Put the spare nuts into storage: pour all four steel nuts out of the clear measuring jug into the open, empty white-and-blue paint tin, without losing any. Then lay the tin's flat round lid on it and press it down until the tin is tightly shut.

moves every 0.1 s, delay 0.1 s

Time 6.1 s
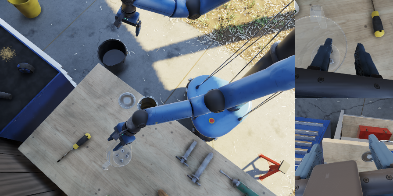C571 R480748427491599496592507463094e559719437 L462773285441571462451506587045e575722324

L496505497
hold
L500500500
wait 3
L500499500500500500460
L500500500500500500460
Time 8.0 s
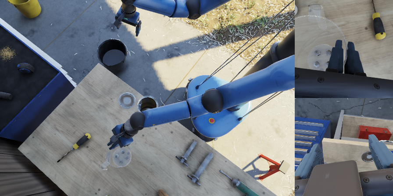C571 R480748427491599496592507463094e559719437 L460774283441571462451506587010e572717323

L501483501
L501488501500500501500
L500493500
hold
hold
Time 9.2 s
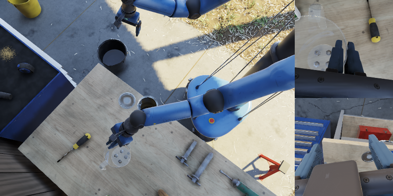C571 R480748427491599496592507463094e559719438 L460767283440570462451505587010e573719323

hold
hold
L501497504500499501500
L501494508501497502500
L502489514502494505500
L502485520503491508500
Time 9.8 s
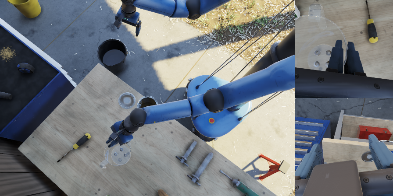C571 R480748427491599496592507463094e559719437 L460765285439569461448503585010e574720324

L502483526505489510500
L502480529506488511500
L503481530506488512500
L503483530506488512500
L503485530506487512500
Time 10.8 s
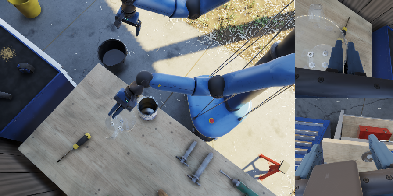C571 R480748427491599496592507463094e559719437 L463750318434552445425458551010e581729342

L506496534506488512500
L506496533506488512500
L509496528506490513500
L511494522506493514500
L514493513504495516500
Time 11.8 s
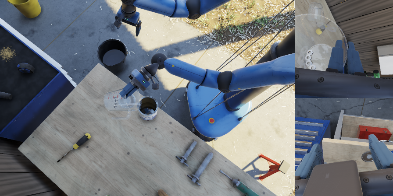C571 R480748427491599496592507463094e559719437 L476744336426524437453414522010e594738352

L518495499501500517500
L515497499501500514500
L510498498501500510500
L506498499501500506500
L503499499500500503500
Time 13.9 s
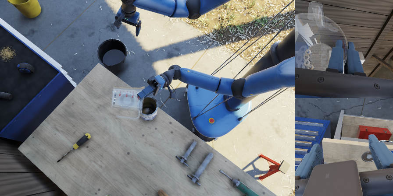C571 R480748427491599496592507463094e559719438 L495743335425479437517402513010e615747347

L510499499501500510500
L510500499501500510500
L510500499501500510500
L510501499501500509500
L509501499501500508500
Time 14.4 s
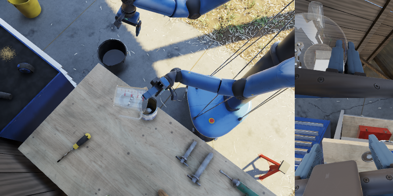C571 R480748427491599496592507463094e559719437 L500744334430466437534407512010e616748346

L508500499500500507500
L506499499500500506500
L503500499
L501500500500499502500
L501499500
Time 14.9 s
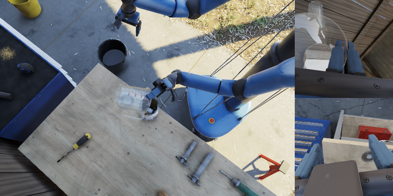C571 R480748427491599496592507463094e559719438 L504744334434459437544411511010e616748346

hold
hold
L498498500499500498500
L495498500499500494500
L489497501498500489500
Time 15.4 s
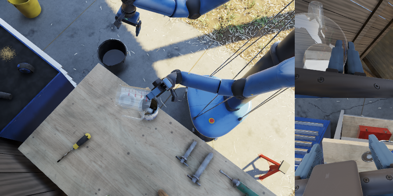C571 R480748427491599496592507463094e559719438 L503744334434460436544411512010e616748347

L484496501497500484500
L479496502496500479500
L476496503496500476500
L474496503497500476500
L473497503497500475500
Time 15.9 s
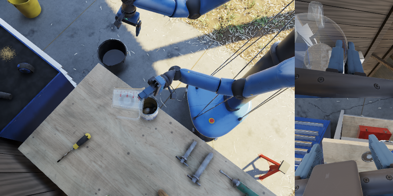C571 R480748427491599496592507463094e559719438 L494743334424481438511402517010e614747347

L473499504497501475500
L473500504497501475500
L473503503497501474500
L473506503497500474500
L474508501496501475500
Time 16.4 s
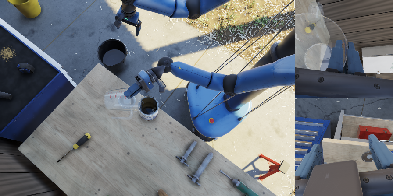C571 R480748427491599496592507463094e559719438 L478743336423516438464409521010e600741350

L476508497496503476500
L479508487495506478500
L483506476493509480500
L488505464492513481500
L492504456491516483500
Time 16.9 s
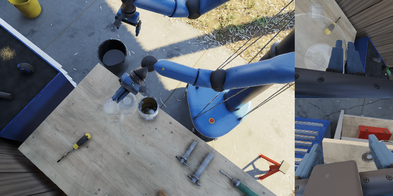C571 R480748427491599496592507463094e559719438 L466748331432543441431436533010e584731350

L494506453490517484500
L494508454490518484500
L494511457490518483500
L495515458490518483500
L496520459490517483500
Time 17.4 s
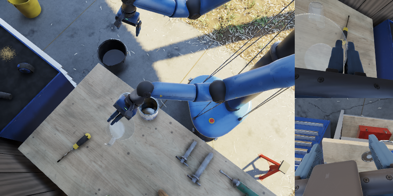C571 R480748427491599496592507463094e559719437 L462753306431557455431467564010e581729336

L497524461491517484500
L498525466492515486500
L500525472493513488500
L501523482495509492500
L501520491497504496500
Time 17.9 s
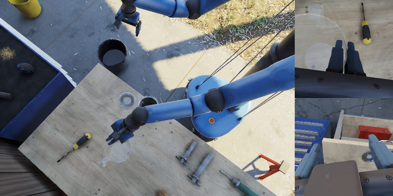C571 R480748427491599496592507463094e559719438 L460766286437569465448496586010e575721324

L501516498499502498500
L501511500
L501505500
L501502500
hold
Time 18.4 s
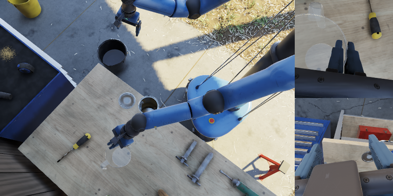C571 R480748427491599496592507463094e559719438 L460774284438571466452500588010e573719322

L500500500499500500500
hold
hold
R501499501500500500460 L501499500500500499534
R501499501500500500460 L501499500
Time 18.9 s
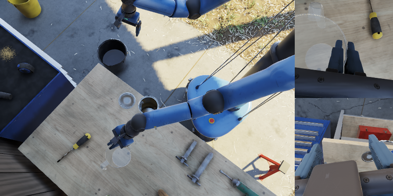C571 R480748427491599496592507463094e559719437 L460775284438571466452501588010e573718322

R501500500500500500460
hold
R500500500500500500460
R500499500500500500469
R500499500
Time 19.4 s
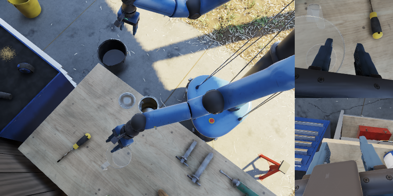C571 R480748427491600496592507463054e559719438 L460775284439571466452501588044e572718322

hold
hold
R499499496499497501500 L503497501
R497498490499494502500 L505494503
R493497481498489504500 L510489506
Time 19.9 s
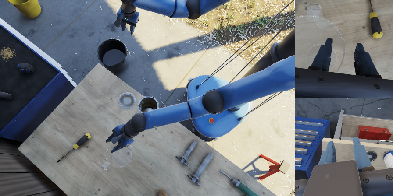C571 R480748426490599495593507464036e559719437 L460774284439571466452501588044e573719322

R490496472497484506500 L514483507500499501500
R488495465496480508500 L519477507
R487494460495478509500 L523471506499499501500
R488492457495477510500 L525467499499498503500
R489491455495477511500 L526465490499496505500
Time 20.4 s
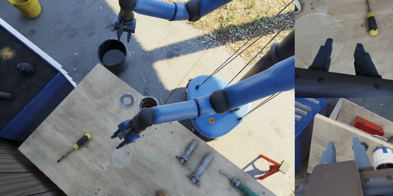C571 R474746410482597485598517494036e558717432 L469764287438571465451501587044e583729325

R491491454496477512500 L527463482498494506500
R492490453496477512500 L528463477498493507500
R493488453495478512500 L529463476498493508500
R495487453495478512500 L530463477498494509500
R497486452495478513500 L531462479498493509500
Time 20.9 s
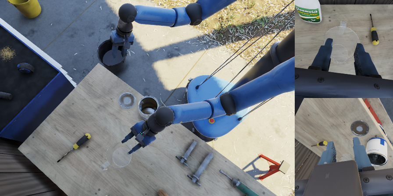C571 R469741385472590467586539533036e558714425 L484744279434562456443497582044e594737325

R498486451495479514500 L532462482497493508500
R500484450495480515500 L532461484497493508500
R502483451496480515500 L532461484497493508500
R503484456496482514500 L528464486497494508500
R503486462496485512500 L524470489497495506500
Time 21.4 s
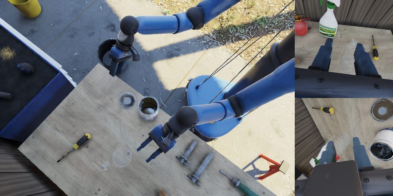C571 R468733358467578447554561558036e558711417 L502723269432548445434491575044e602742323

R503489473497490509500 L517478492498496504500
R502493485498494505500 L510486495499498503500
R501497494498497502500
R500499499499499501500 L501498500
hold
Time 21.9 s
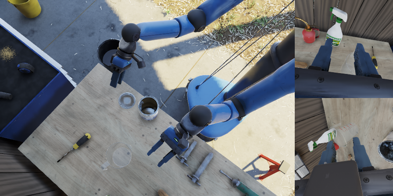C571 R470728344467571437533571562036e559710413 L510713265431541440431488571044e604743323

R500500500
hold
hold
R501499500 L500500500
hold
L500500500
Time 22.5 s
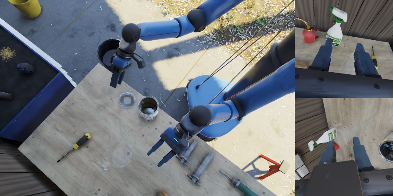C571 R470728344467570437533571562036e559710413 L510713265431541440431488571044e604743323

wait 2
R500501500 L500501500
R500504500e500504499 L500504500e500504500
R501509500e500510499 L500509500e499510500
R501513500e500515499 L500514500e499515500
R500518500e500518499 L500518500e500518500
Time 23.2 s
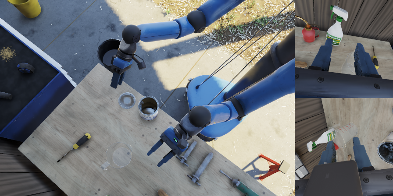C571 R470731345467571437533571562036e559712413 L510716265431541440431488571044e605745323

R499522500e500520500 L500522500e501521501
R500526500e501522500 L501526500e503522501
R500522500e501521500 L501523500e502521501
R501519500e500520500 L501519500e500520500
R501518500e500520500 L500518500e499520500
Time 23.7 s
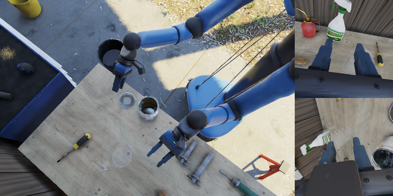C571 R470743344467571437533571562036e559723413 L510729265431541440431488571044e606756323

R500520500e500520500 L500519500e499520500
R500520500e500520500 L500520500e500520500
R500519500e500520500 L500520500e500520500
R500520500e500520500 L500520500e500520500
R500519500e500520500 L501519501e499520500
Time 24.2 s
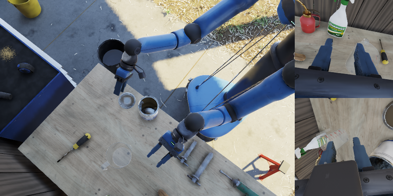C571 R470755344467570437533571562036e559734413 L510740265431541440431488571044e606767323

R501519500e500520500 L501520501e500521500
R501520500e500520500 L500521500e500520500
R500520500e500520500 L500519500e499519500
R500519500e500520500 L500519500e499520500
R500519500e500520500 L500519500e499520500
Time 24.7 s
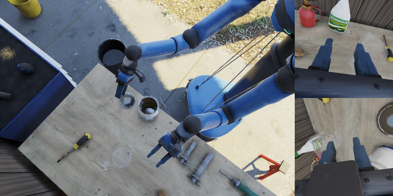C571 R470766344467570437533571562036e559745413 L510751265431541440431488571044e606778323

R500520500e500520500 L501520500e500520500
R500519500e500520500 L501519500e499520500
R501520501e500521500 L500520500e500521500
R501519501e500520500 L500519500e499520500
R500519500e500519500 L500519500e500520500
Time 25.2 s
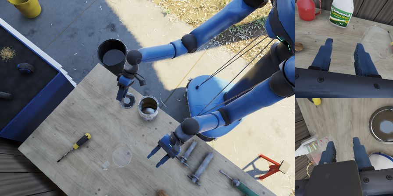C571 R470777344467571437533571562036e559757413 L510762265431541440431488571044e605790323

R500519500e500519499 L500519500e500520500
R500518500e500519500 L501518500e499519500
R500514500e499518499 L501514500e497518499
R500508500e499513499 L500508500e496513499
R501503500 L500503500
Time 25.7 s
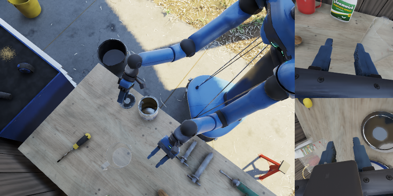C571 R470786344467570437533571562036e559767413 L510771265431541440431488571044e605800323

hold
L501500501
hold
R500501500
hold
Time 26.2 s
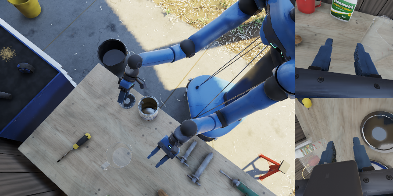C571 R470787344467570437533571562036e559769413 L510772265431541440431488571044e604802323

R500503500
R501507500
R502515500
R502521500
R502523500
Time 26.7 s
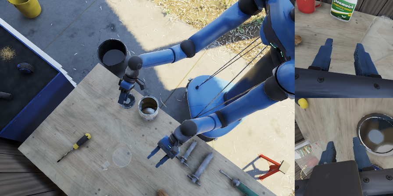C571 R470792344467571437533571562036e560770413 L510772265431541440431488571044e604802323

R502521500
R501516500
R500511500
R501508500
R501505501
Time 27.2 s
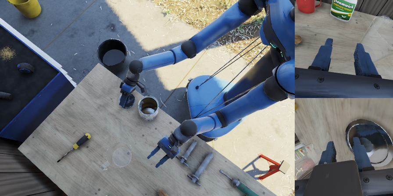C571 R471801344467570437533571562036e561773414 L510772265431541440431488571044e604802323

hold
R500504500501500499500
hold
hold
R502503502
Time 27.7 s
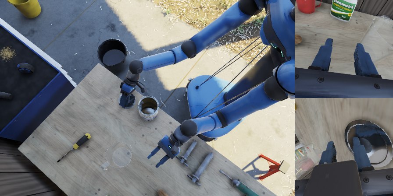C571 R471801344467571437533571562035e561773414 L510772265431541440431488571044e605802323

R504503504
R507504509
R511504513
R513504516
R514504518 L500500500
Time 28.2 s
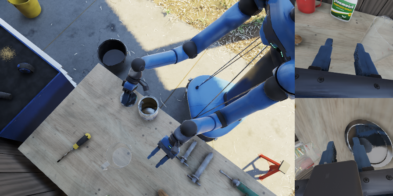C571 R474801348466570437533571562035e564777416 L510772265431541440431488571044e604802323

R514504518
R513504517
R510504513
R507503509
R504500505499499500500
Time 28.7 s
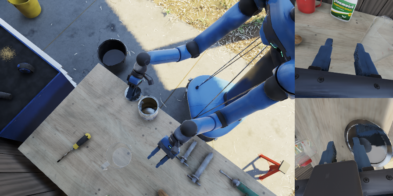C571 R480801356466570437533571562035e569785421 L510772265431541440431488571044e605802323

R502495505496498500500
R502490511493496501500
R504487519491495503500 L500499501
R505490527489494503500
R506494532489494503500
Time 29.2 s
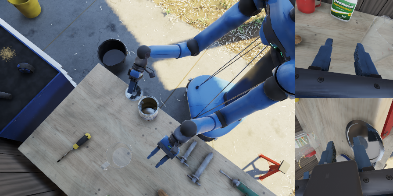C571 R482797362469561427527579555036e571788426 L510772265431541440431488571044e604802323

R506496533490494503500
R506496530491495503500
R504497522493496502500
R503498514495497501500
hold
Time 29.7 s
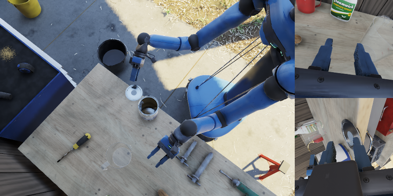C571 R484794377474547416518588543036e575793437 L510772265431541440431488571044e604802323

R501500501
R500500500
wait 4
R500500501
hold
hold
hold
R501503500497498501490
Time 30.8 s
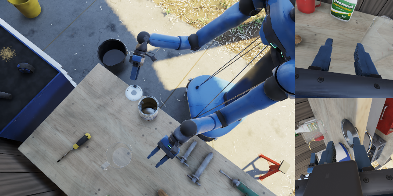C571 R484794379474546415518589542036e575793438 L510772265431541440431488571044e604802323

R501506501493496502500
R501510503487493504500
R502513504483491505500
R502515505480489506500
R502515504479489506500
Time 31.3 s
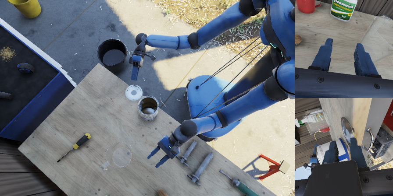C571 R485799379481529406510596527026e575793441 L510772265431541440431488571044e605802323

R502513500483491505500
R501511494488494504500
R501507488493497502500
R500504486497499501500
R500501489
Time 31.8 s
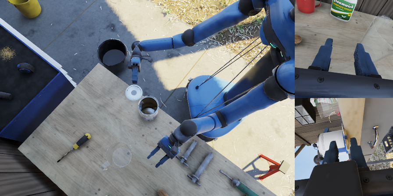C571 R485805378494500400500600500026e567786441 L510772265431541440431488571044e604802323

R500500494
R500500497
hold
hold
hold
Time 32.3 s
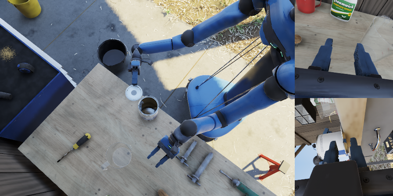C571 R485806374494500400500600500026e566785440 L510772265431541440431488571044e605802323

R501500500500500500474
hold
hold
hold
hold
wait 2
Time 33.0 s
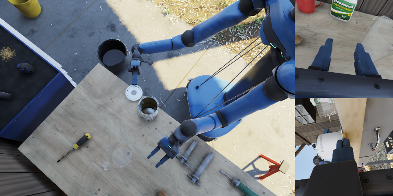C571 R485806374494499400500600499001e566786440 L510772265431541440431488571044e605802323

hold
R500496500
R500491500
R500481500
R501469500501499500500
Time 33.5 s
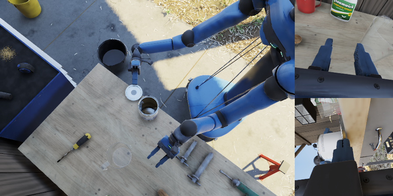C571 R485804374494499400500600500000e566786440 L510772265431541440431488571044e605802323

R501458500
R501451500
R503449498501501499500
R506450494503502499500
R511455487506504499500
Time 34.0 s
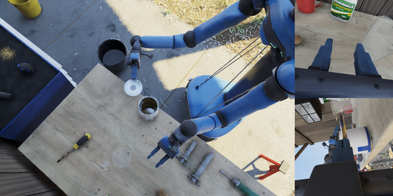C571 R486781374494502400500600502000e569788440 L510772265431541440431488571044e605802323

R517459481509507498500
R521463477511509497500
R524467475512510496500
R526474473514511496500
R528484471515512496500
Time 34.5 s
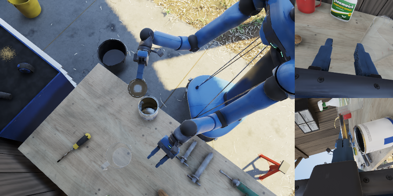C571 R495760364481520404506598519000e573791434 L510772265431541440431488571044e604802323

R528494471515512496500
R527503473515512496500
R522506478512510497500
R515506486508506498500
R507504493504503499500
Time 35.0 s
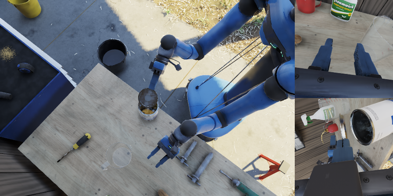C571 R510757349464547419520589542000e577791420 L510772265431541440431488571044e605802323

R502501498502501499500
hold
hold
hold
R500502500498500501500
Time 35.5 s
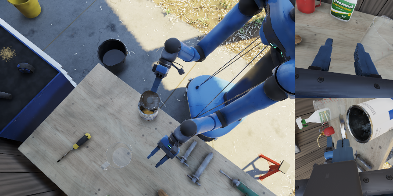C571 R512758347462551422522586545000e578790417 L510772265431541440431488571044e604802323

R500506500495500503500
R499511499492500504500
R499514498489500505500
R499516497488500506500
R499516498488500507500
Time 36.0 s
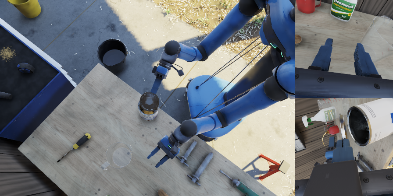C571 R511763347460539417517592535000e585796422 L510772265431541440431488571044e605802323

R499515498488500506500
R499514499489501505500
R499512500493501504500
R500509500497500502500
R500505500
